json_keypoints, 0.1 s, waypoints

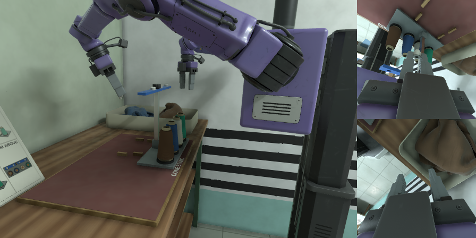R 457 -310 236, 0 0 -100, 91 -41 0, 50. L 529 136 249, -35 -30 -88, 65 -76 0, 16. Base. Camera 62 762 341, 37 -90 -23, -92 -38 3
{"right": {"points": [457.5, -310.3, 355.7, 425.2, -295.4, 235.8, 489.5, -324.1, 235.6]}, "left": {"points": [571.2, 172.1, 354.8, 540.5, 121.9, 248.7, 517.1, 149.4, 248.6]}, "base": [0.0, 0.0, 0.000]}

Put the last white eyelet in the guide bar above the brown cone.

{"right": {"points": [456.7, -310.5, 356.0, 424.6, -294.8, 236.1, 489.2, -322.9, 235.8]}, "left": {"points": [521.5, 178.9, 394.3, 488.0, 131.3, 288.4, 469.3, 153.4, 288.3]}}
